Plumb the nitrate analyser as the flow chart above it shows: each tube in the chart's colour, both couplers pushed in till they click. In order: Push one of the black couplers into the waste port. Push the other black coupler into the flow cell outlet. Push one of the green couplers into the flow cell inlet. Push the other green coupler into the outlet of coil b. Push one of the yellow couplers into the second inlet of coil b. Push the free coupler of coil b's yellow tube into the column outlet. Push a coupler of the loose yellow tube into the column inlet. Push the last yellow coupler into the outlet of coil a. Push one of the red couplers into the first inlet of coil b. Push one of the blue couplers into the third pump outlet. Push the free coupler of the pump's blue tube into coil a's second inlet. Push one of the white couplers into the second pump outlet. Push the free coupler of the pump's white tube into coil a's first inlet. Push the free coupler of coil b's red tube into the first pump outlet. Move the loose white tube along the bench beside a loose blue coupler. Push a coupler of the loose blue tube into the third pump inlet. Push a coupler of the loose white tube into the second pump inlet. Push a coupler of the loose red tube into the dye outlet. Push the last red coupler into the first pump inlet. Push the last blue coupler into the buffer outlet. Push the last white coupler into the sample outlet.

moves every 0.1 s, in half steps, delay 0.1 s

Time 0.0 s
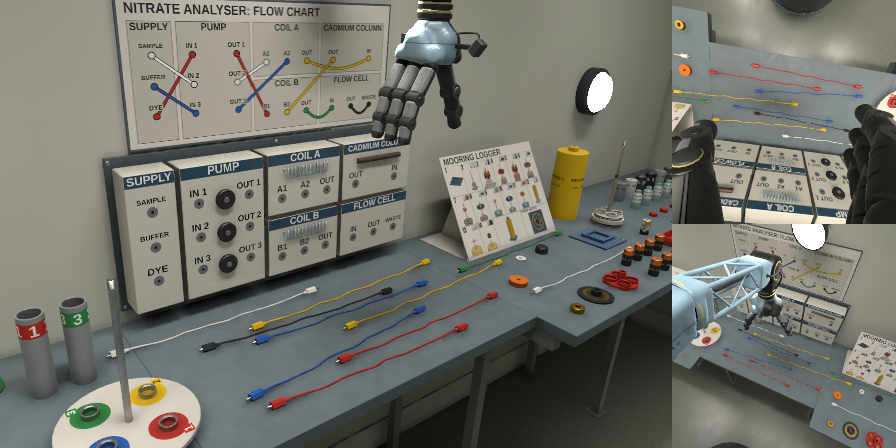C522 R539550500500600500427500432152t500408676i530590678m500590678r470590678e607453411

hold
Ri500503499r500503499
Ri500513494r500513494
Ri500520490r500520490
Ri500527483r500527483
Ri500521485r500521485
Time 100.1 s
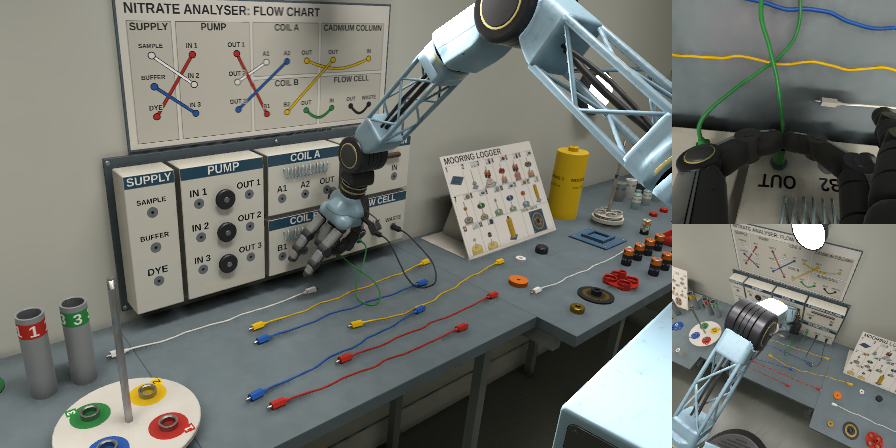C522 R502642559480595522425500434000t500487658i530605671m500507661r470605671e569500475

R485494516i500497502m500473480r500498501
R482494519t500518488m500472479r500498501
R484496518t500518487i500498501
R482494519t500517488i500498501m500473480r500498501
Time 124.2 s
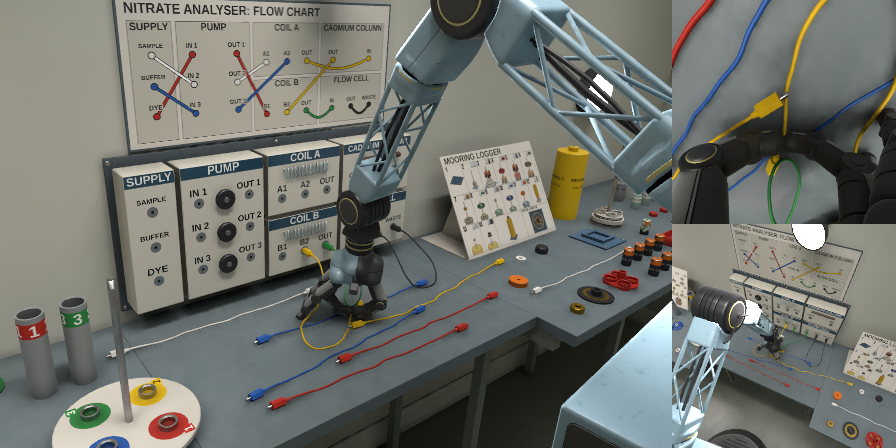C522 R510662519496599514401494515000t500490657i530607670m500506660r470603673e548496458

R477478473i500492505r500496502
R490490489t500519487i500491504m500470476r500495502
Rt500516490i500491504m500474481r500493504
Rt500513492i500491504m500478485r500492504
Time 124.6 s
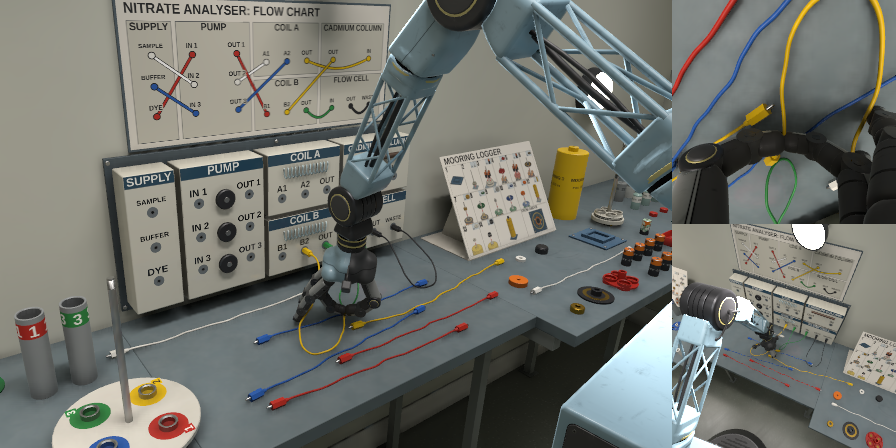C522 R508659516497599515401495515000t500490657i530596675m500506660r470598675e546494454

Rt500510495i500492503m500483489
Rt500510494i500497501r500499500
R499500498i500501500
R482494480500506500500i500503499
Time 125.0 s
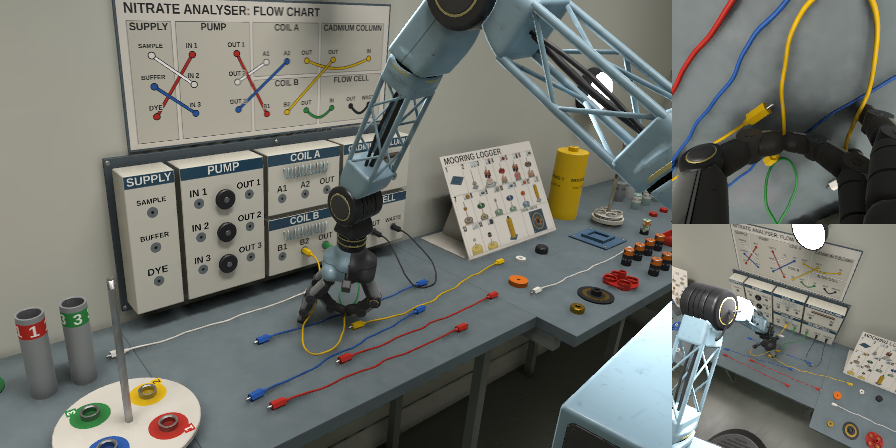C522 R508659516497599515401495515000t500489657i530591678m500506660r470593677e546494454

R457486456500514500500i500503499r500500499
R442484437500522500500t500511493m500481487r500500499
R439490431500530500500t500513492i500502499m500478484
R446500430500534500500t500516490m500474481r500501500
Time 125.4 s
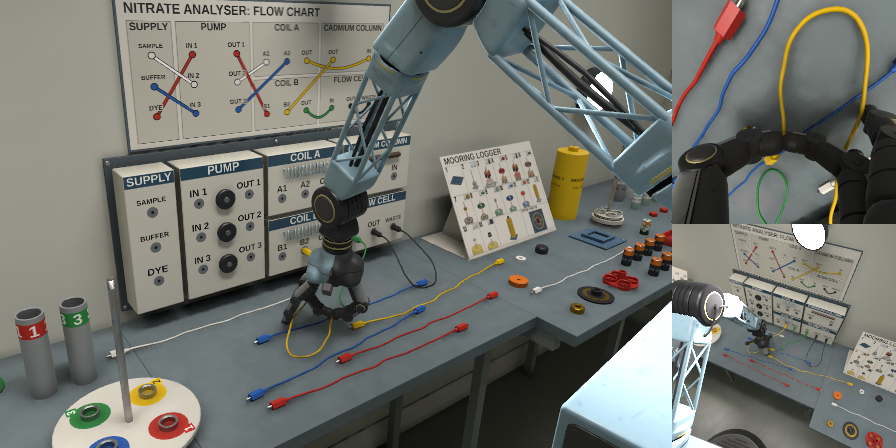C522 R498657505499599515405495529000t500489657i530594677m500506660r470593676e537492443

R449506429500534500500t500518488m500472478r500501500
R459516435500526500500t500520486m500469474
R468526449500518500500t500521484m500466471
R479530468
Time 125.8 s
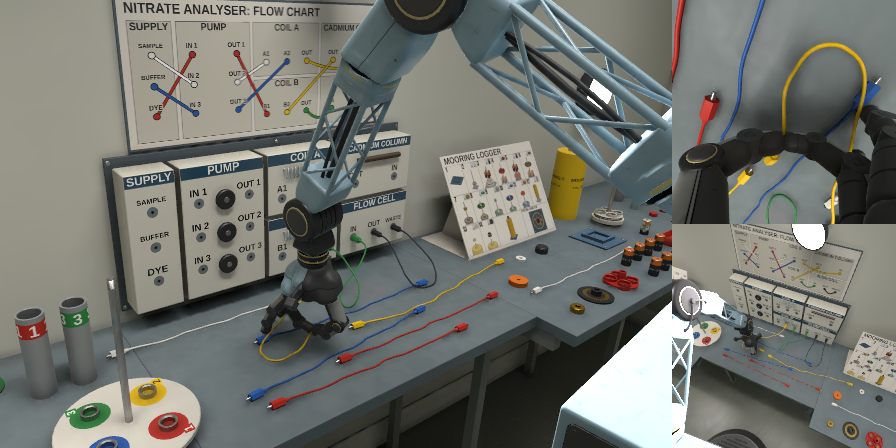C522 R489660492502599515412494547000t500490657i530595676m500506660r470594676e527494432

R487526482
R497516493
hold
hold
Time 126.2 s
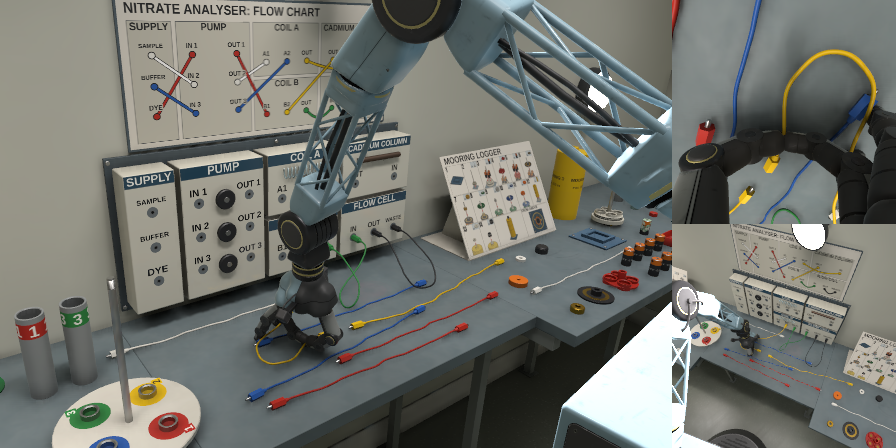C522 R488662490500599516413492549000t500490657i530598675m500506660r470594676e526495431

hold
hold
R500500500500500500500
Rt500521485
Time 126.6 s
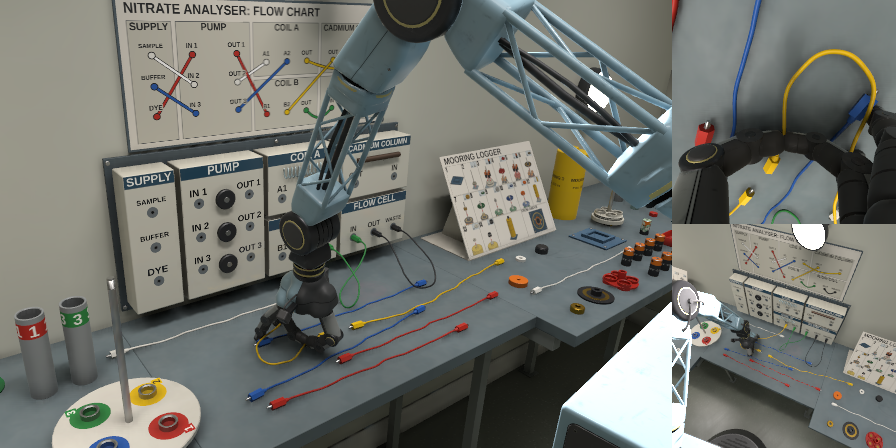C522 R488662490498599516413491549000t500490657i530597675m500506660r470594676e526495432

hold
hold
hold
R500500500500500500500
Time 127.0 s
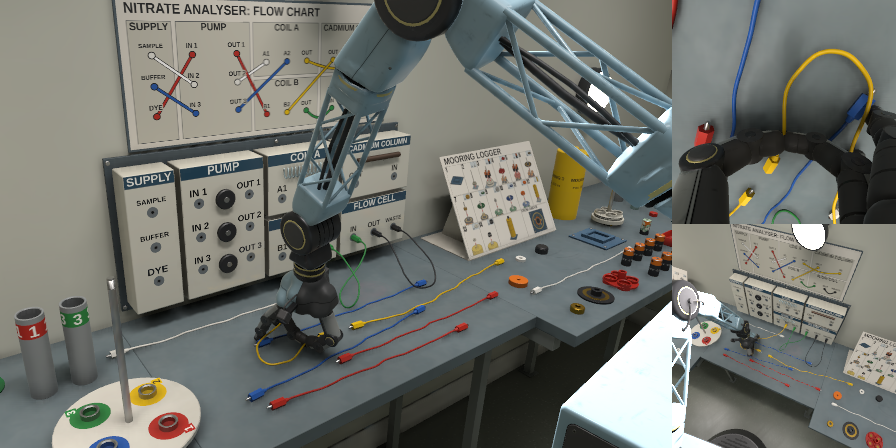C522 R488662490498599516413491549000t500490657i530596675m500507660r470594676e526495431

hold
hold
hold
hold
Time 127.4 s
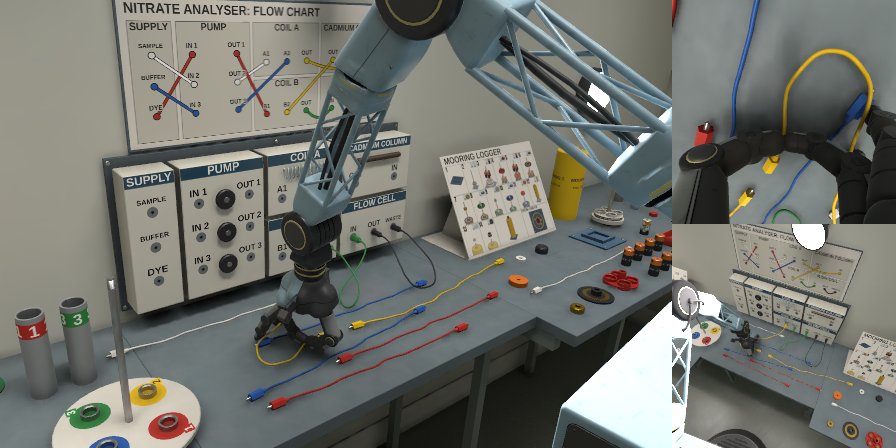C522 R488662490498599516414490549000t500490657i530596676m500507660r470594676e526495432

Rt500515489i500505498m500474479r500507497
Rt500502496i500512494m500493492r500517491
Rt500491501i500524485m500509499r500526483
Rt500489501i500516490m500513500r500522485
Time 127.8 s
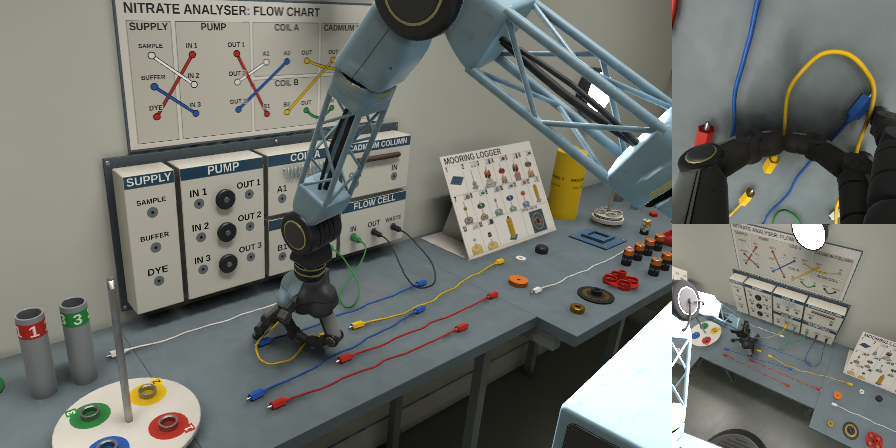C522 R488662490498599516413491549000t500487656i530609669m500508658r470610668e526495431

Rt500489502i500515489m500513502r500514489
Rt500494501i500509493m500507501
Rt500499500m500501500
Rm500499500
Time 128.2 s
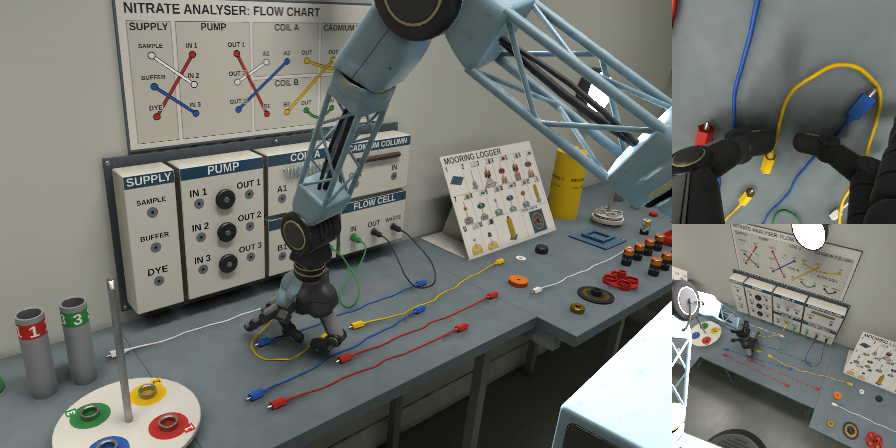C522 R488662490498599516413491549018t500478658i530624658m500520660r470624657e526495431

hold
hold
R500496500498502496500
R498490501498504492500
